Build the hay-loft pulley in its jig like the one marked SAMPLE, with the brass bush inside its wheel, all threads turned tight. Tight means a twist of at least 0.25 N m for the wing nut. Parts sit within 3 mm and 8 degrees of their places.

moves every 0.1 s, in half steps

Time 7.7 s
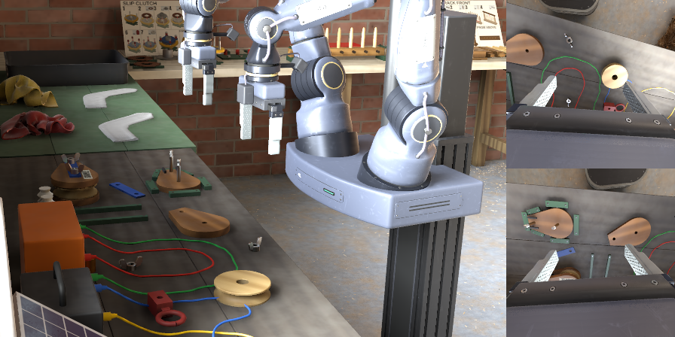C518 R469615745500600500545500411110e521527796 L506616646500600500546500411110e579529656

R502498501 L502498501
B503503500
B510511500
B520521500
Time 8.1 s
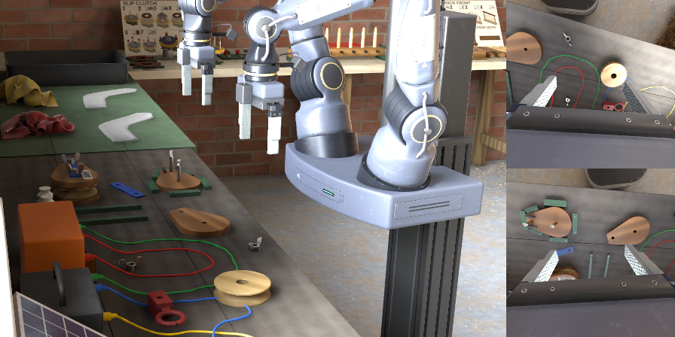C518 R468615742500600500545500411110e520527794 L505615644500600500545500411110e578529654

B530530500
B537537500
B540541500
B542543500
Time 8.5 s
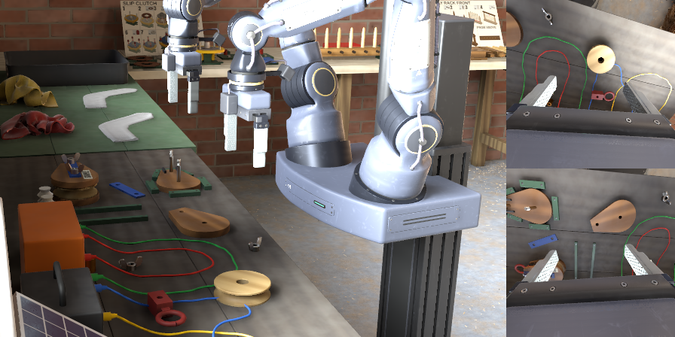C518 R461615719500600500545500411110e514527774 L498616621500600500546500411110e572529634

B541542500
B535536500
B529530500
B520520500
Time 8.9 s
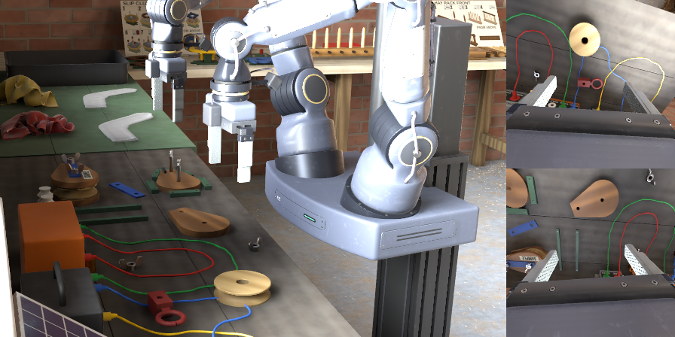C518 R455615699500600500545500411110e507527753 L492616601500600500546500411110e565529613

B510511500
hold
hold
hold
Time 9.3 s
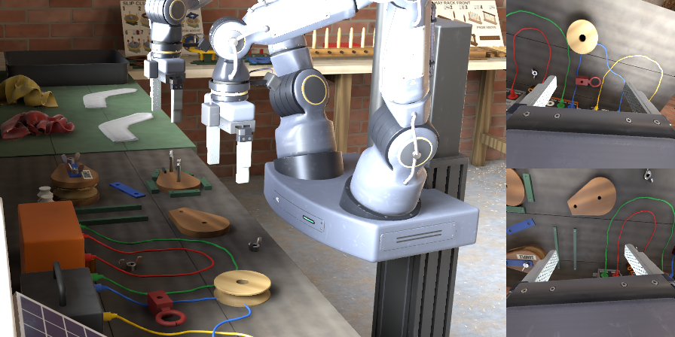C518 R455615698500600500545500411110e507527749 L492615600500600500545500411110e564529609

hold
hold
hold
hold
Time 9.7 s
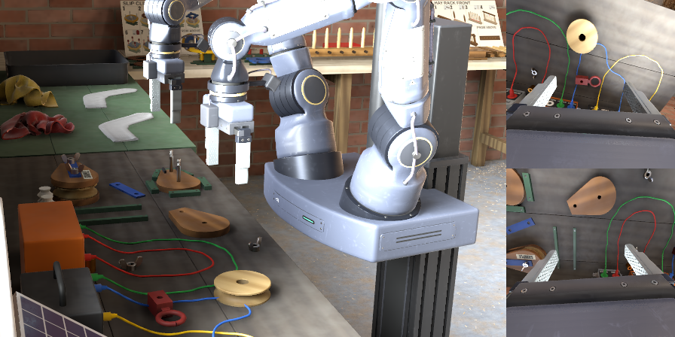C518 R455615698500600500545500411110e506527749 L492616599500600500546500411110e564529609

R497506489498498503460 L514498497500498500500
R490516475496494507460 L531498488500494500500
R479532450494490513460 L557496476499488502500
R470546430492488516460 L578494468499484502500
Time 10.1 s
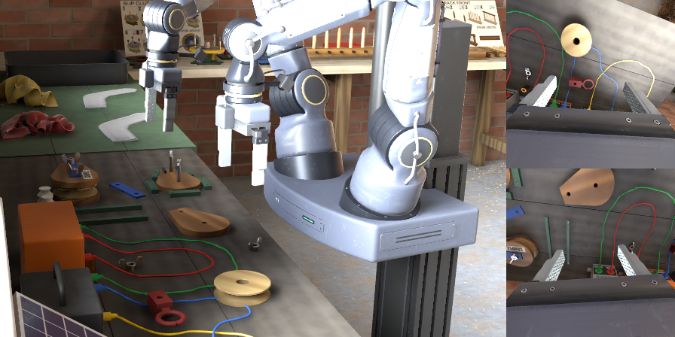C518 R451620690494600497550500413080e503528746 L500615596500600500551500414110e570528610

R463556414491486515460 L597492461500482500500
R457564401490484517463 L611492453500480500500
R455566397487484518500 L616492451500480500500
R455566397487486518500 L617492454501482498500
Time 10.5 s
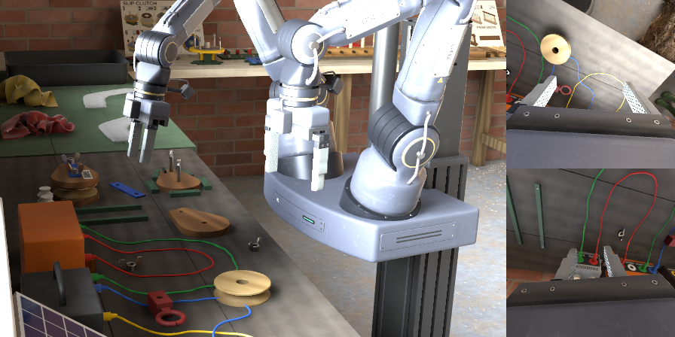C518 R442634669483598488559500420037e489532732 L523614586499600500563501422110e589527615

R455564397488486516500 L614490455501482498500
R455568397488486516500 L614492452499480497500
R456574403489488514500 L606492457498482499500
R457580413492492509500 L592494465498484499500
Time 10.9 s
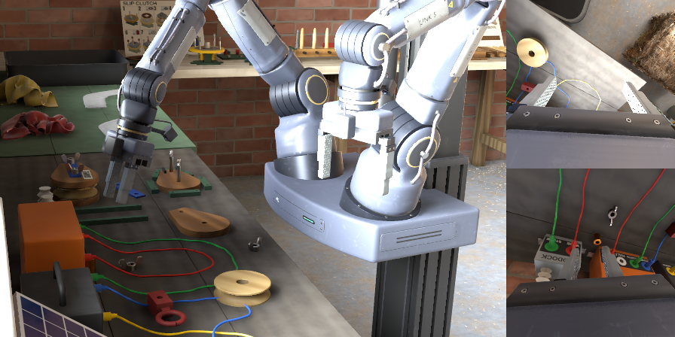C518 R433649647476595479566500425036e478542714 L546612577499600500573501431110e602528624

R462582432 L564494476500486500500
R468582452 L540496485501490498500
R478562475 L519496493
R486540489
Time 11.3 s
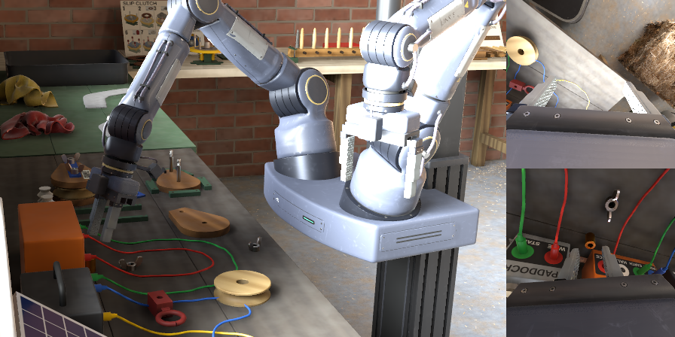C518 R427664638475594478567500426036e470554701 L554612573500600501577501436110e605528627

R494516499 L502498504
R499504502
hold
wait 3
R502498504 L502498504
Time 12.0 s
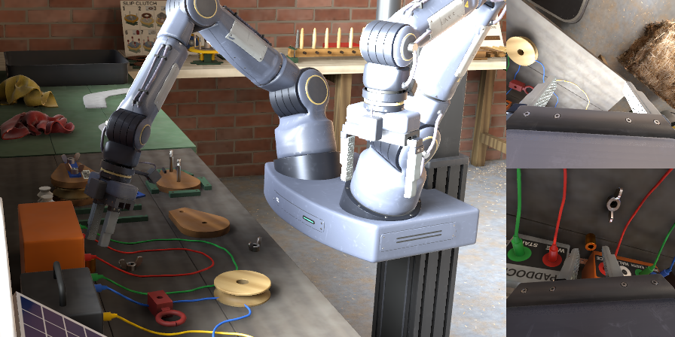C518 R426666638475594477567500426036e469556700 L554612573500600500577500436110e605528627

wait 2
L501498503
hold
R500500500
R497512498
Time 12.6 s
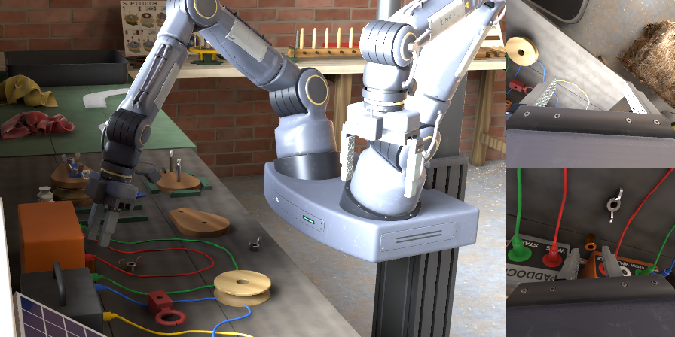C518 R426666638475594477567500426036e469556700 L554612574500600500577500436110e605529627

R491528495
R487542490499500502500
R486546489
R491536492
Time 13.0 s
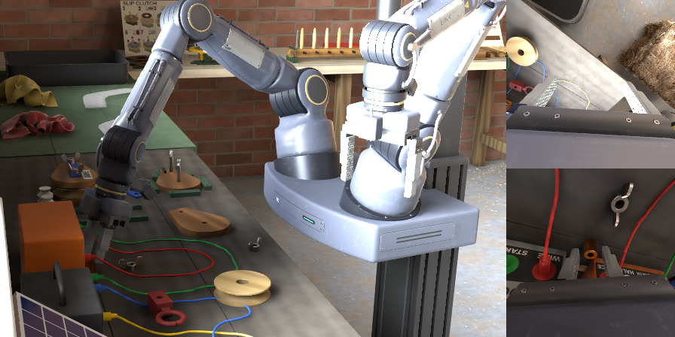C518 R424675635474594477567500426036e467562695 L554612574500600500577500436110e605529627

R495526497
R498512499
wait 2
R502498501500500500464
hold
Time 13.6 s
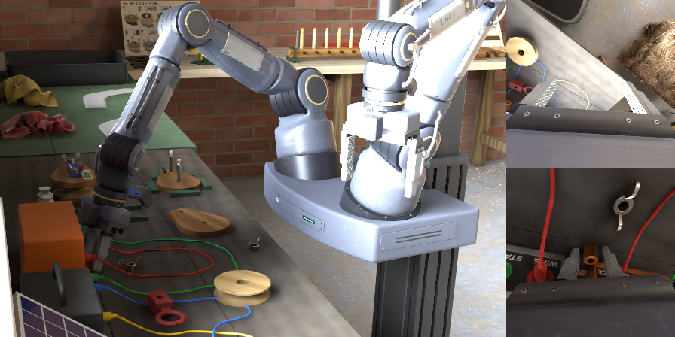C518 R423678635474594477567500426036e466565694 L554612574500600500577500436110e605529627

hold
hold
R501498503
hold
R501496503
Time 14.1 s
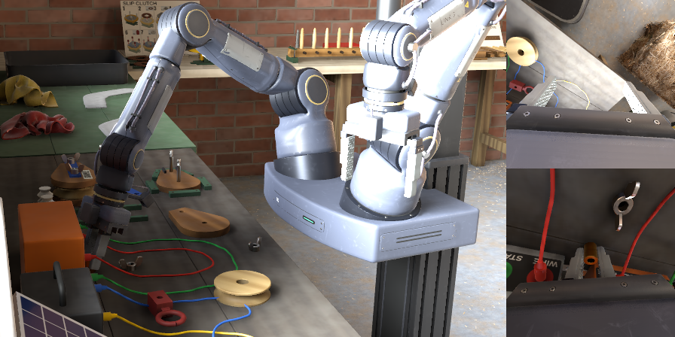C518 R423678635474594477567500426021e466565694 L554612574500600500577500436110e605529627

R504484505
R509468508
R518438516
R525412525
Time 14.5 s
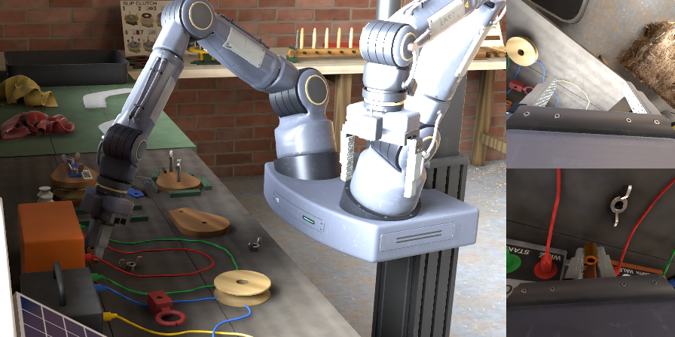C518 R425671637474594477567500426021e468559697 L554612574500600500577500436110e605529627

R531400542
R534404563
R534428591e534436594
R531458615e529450598
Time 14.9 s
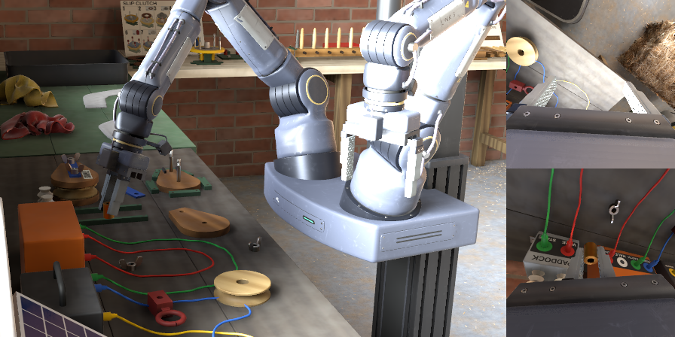C518 R432652649474594477567500426021e476543712 L554612574500600501577500436110e605529627

R527482629
R527496629
R526500631
R524500629
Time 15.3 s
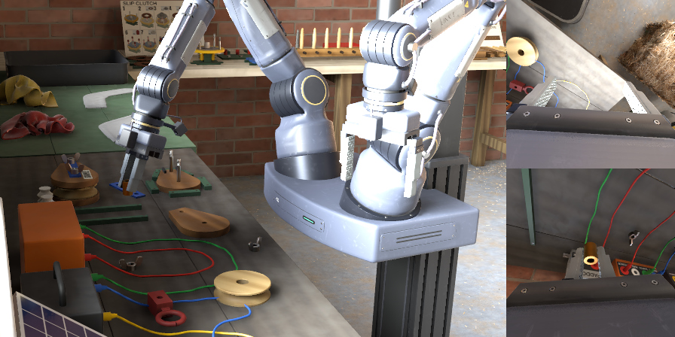C518 R437649677474594477567500426021e483536732 L554612574500600501577500436110e605529627

R525500628
R525500628
R527500629
R526500626
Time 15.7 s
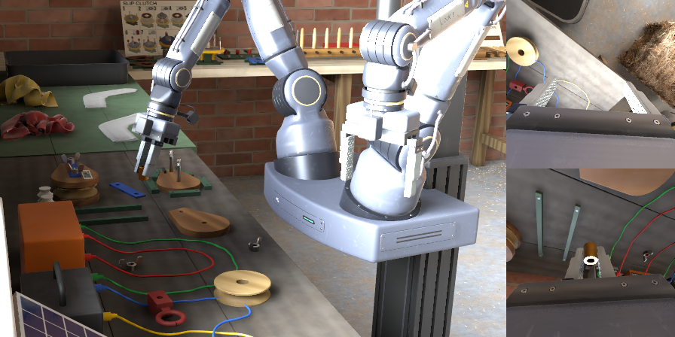C518 R441650701474594477567500426021e493533750 L554612574500600501577500436110e605529627

R524498625
R523498627
R524500629
R525500628
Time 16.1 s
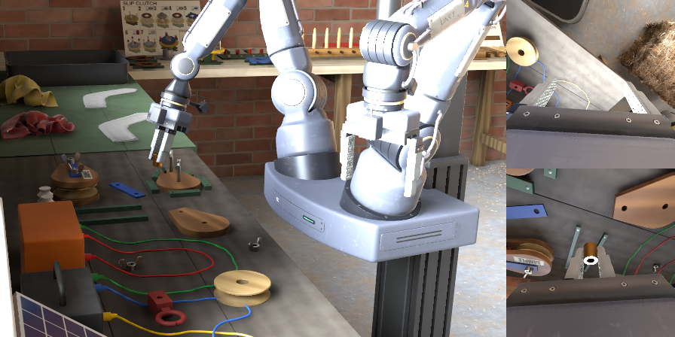C518 R447650731474594477567500426021e505531761 L554612574500600500577500436110e605529627

R526502631
R527504629
R525512621
R521518604
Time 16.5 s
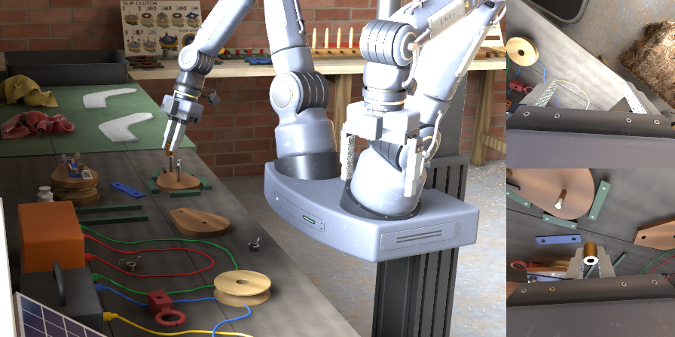C518 R452651758474594477567500426021e510531763 L554612574500600500577500436110e605529627

R516518578
R510512546
R505506522
hold
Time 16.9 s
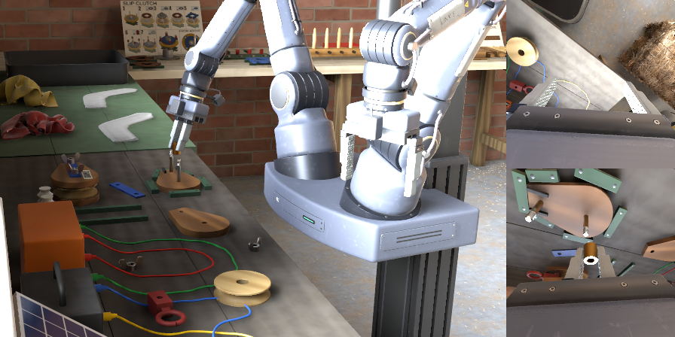C518 R454654770474594477567500426021e509533767 L554612574500600500577500436110e605529627

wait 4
R501500498
hold
R501500498
hold
hold
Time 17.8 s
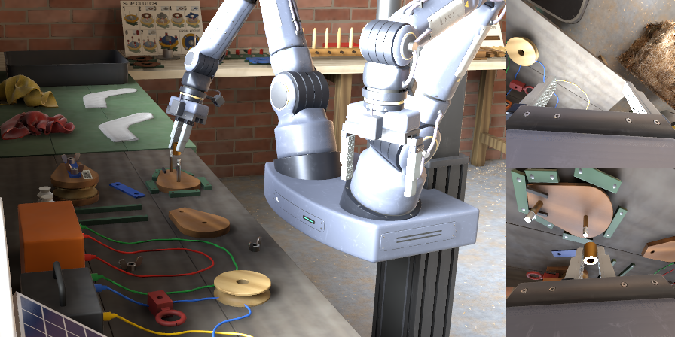C518 R454654770474594477567500426021e509533767 L554612574500600500577500436110e605529627

R504500509
R507502519
R507512516
R504522509
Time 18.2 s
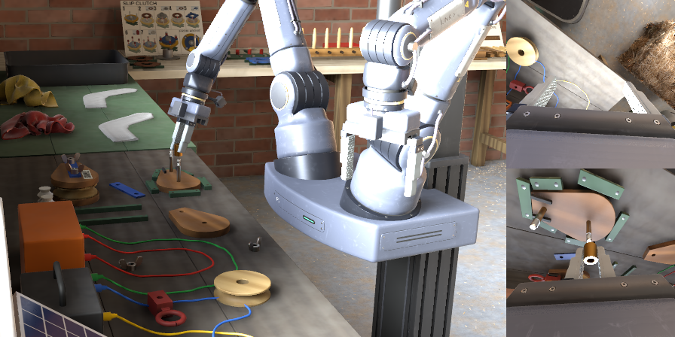C518 R455656772474594477567500426021e508534769 L554612574500600500577500436110e605529627

R502522504
R502520501
R500526500
R500532500
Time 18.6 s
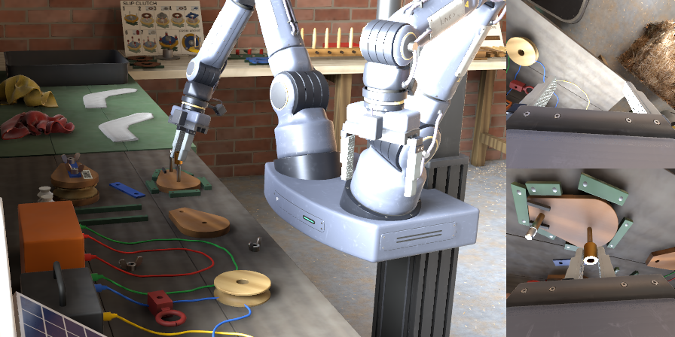C518 R455662773474594477567500426021e505537773 L554612574500600500577500436110e605529627

R500536500
R503538499
R503538499
R500534500
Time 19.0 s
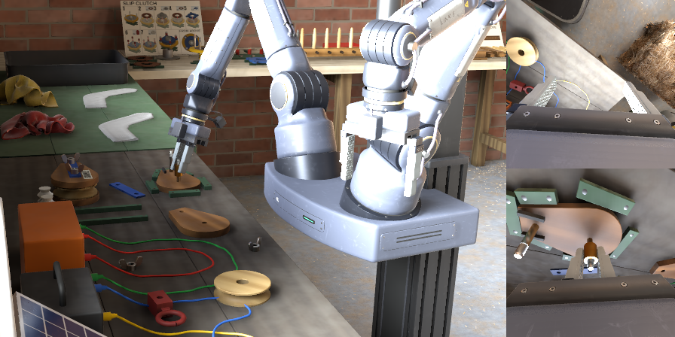C518 R455670773474594477567500426021e502543779 L554612574500600500577500436110e605529627

R500526500
R503518499
R502508501
R501502498
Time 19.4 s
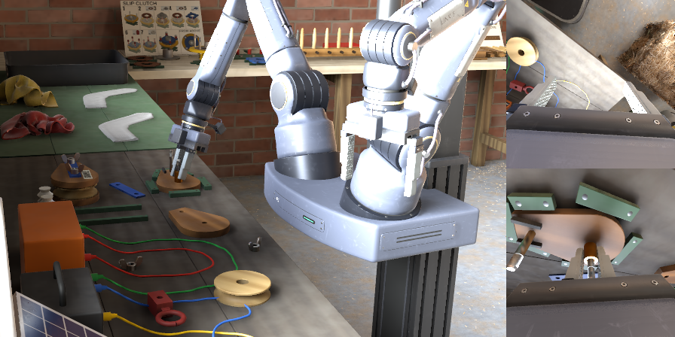C518 R455674773474594477567500426021e500546782 L554612574500600500577500436110e605529627

hold
hold
R501500498498500499517
hold
hold
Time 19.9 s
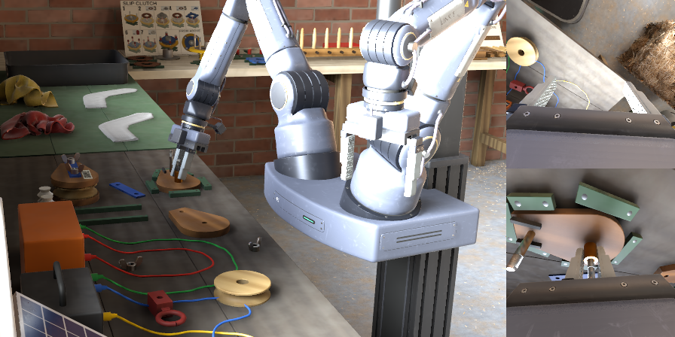C518 R455674773474594477567500426021e500546782 L554612574500600500577500436110e605529627

hold
R500500500
hold
R502492501
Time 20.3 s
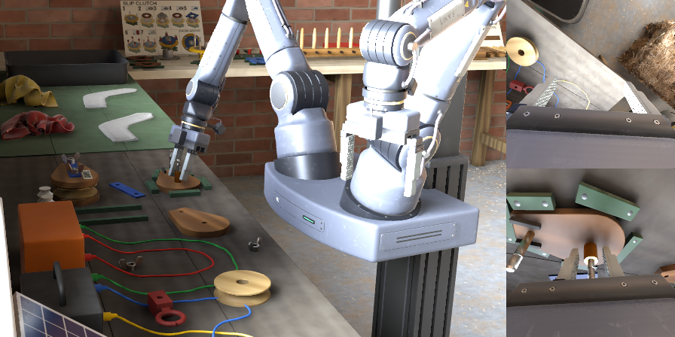C518 R455674773475594476567500426038e500547782 L554612574500600500577500436110e605529627

R502478501
R502454501
R501426498
R502412492500500500540
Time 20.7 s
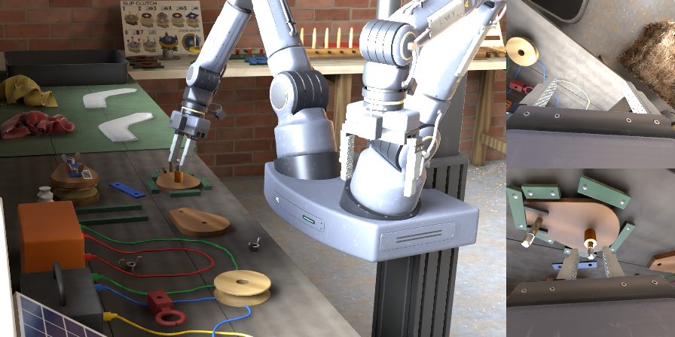C518 R455662773474594477567500426038e504540775 L554612574500600500577500436110e605529627

R502416482500500500540
R501438461500500500540
R501468433501500498540
R502488408501500498540
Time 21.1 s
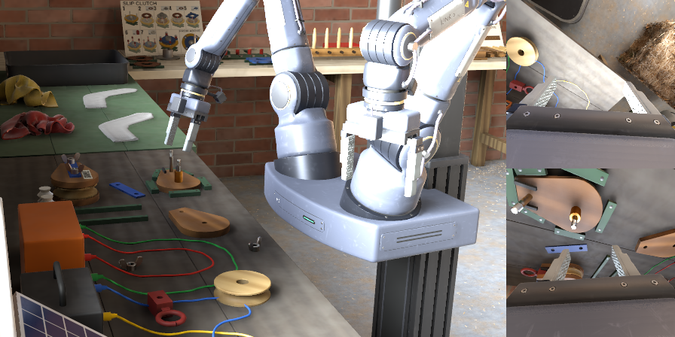C518 R455651762475594478567500426075e511531763 L554612574500600500577500436110e605529627

R502498389502500497540
R504500383504500498528
R505500388504500498500
R506500398503500495500
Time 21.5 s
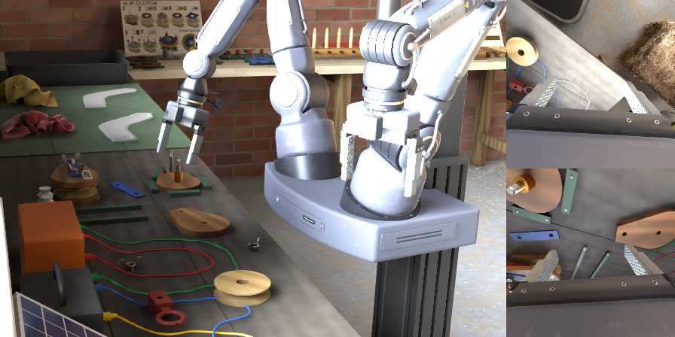C518 R456651737477595480567501426110e511529759 L554612574500600500577500436110e605529627

R508500402503500495500
R510500399503500495500
R516502390503502495500
R522502383503502495500
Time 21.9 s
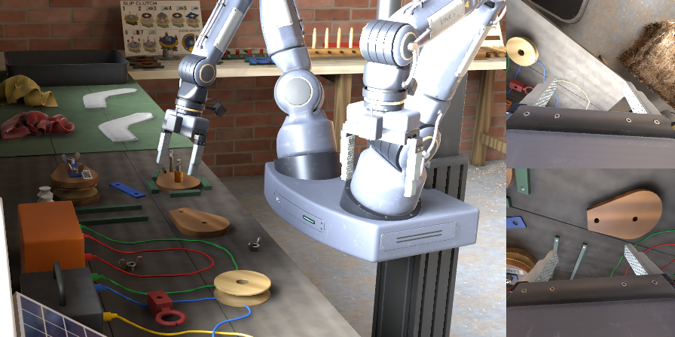C518 R459651715481597483567500426110e504530757 L554612574500600500577500436110e605529627

R528500377504500493500e436512463
R533500377504500493500e431516451
R538500376504502493500
R545500380504502493500
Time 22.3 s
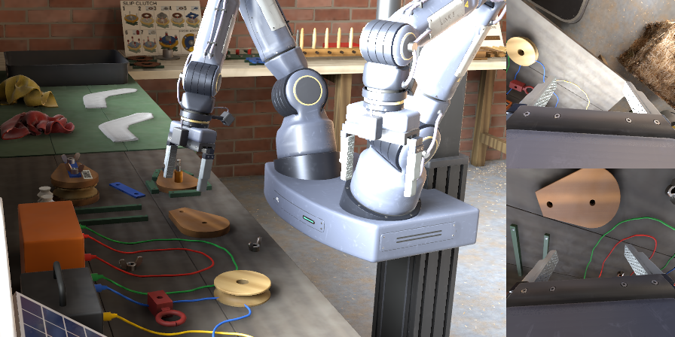C518 R467651688486598488567500426110e490533746 L554612574500600500577500436110e605529627

R548500379503500495500
R550500383503500495500
R551500381504500493500
R551500381504500493500e470530400
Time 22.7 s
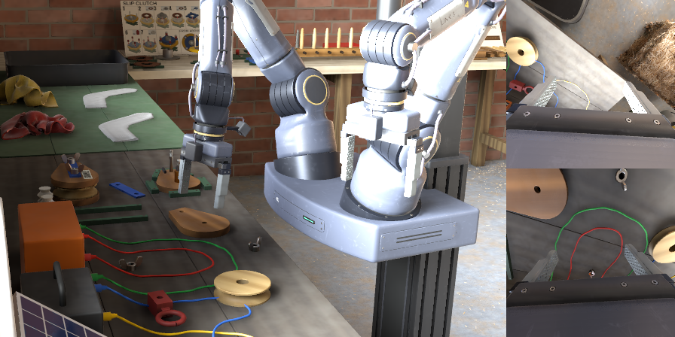C518 R478652663490599491567500426110e481537725 L554612574500600500577500436110e605529627

R551500386504500493500e478532402
R552500384504500493500e487536398
R552500384504500493500e497538397
R551500386504500493500e505540400
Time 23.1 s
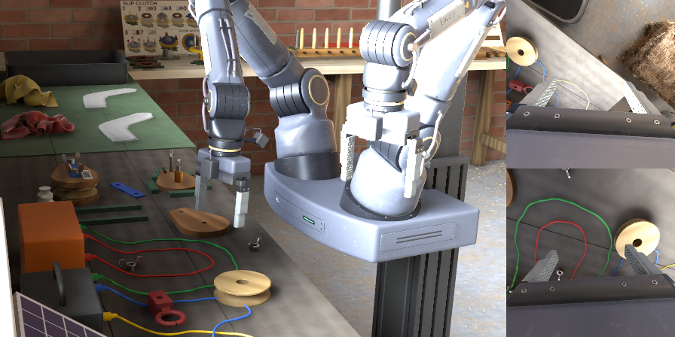C518 R489652637495600496567500426110e478545704 L554612574500600500577500436110e605529627

R551502386503500495500e511546401
R546508394505500496500
R538526415503500495500
R529552438
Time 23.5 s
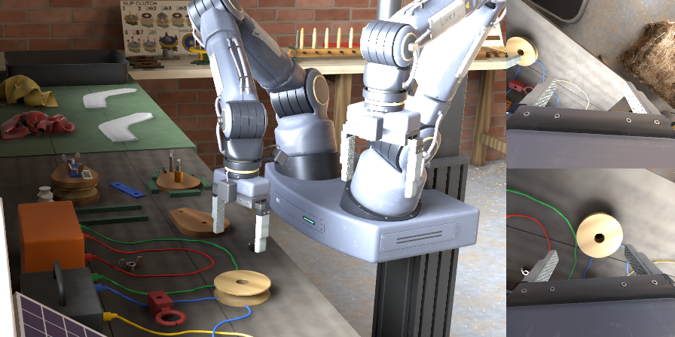C518 R498656616499600500567500425110e482556683 L554612573500600500577500436110e605529627

R515560464501500498500
R507550485501498498500
R501530498
R501512503498500499500
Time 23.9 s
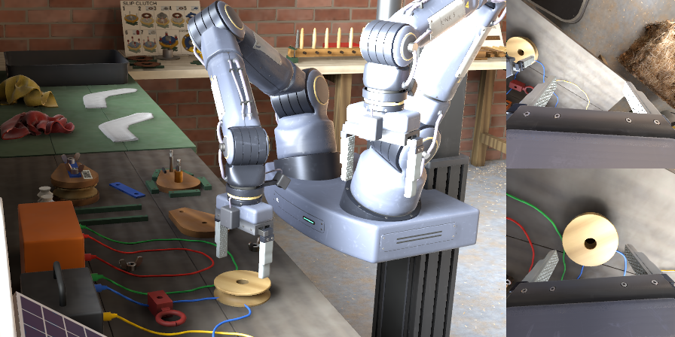C518 R500666613500600501567500426110e483563675 L554612574500600500577500436110e605529627

hold
hold
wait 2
R500498504
hold
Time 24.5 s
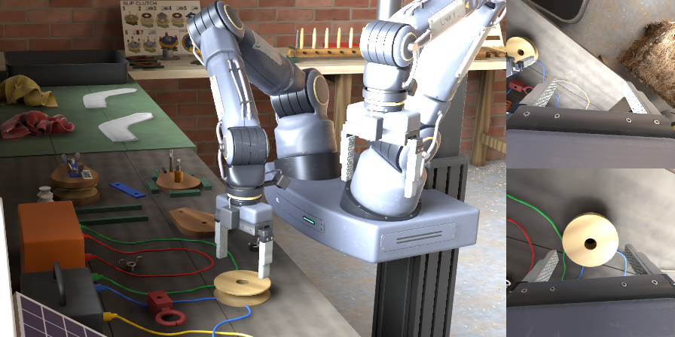C518 R499666613500600500567500426110e483563676 L554612574500600500577500436110e605529627

R500498504
hold
hold
hold
R502510504
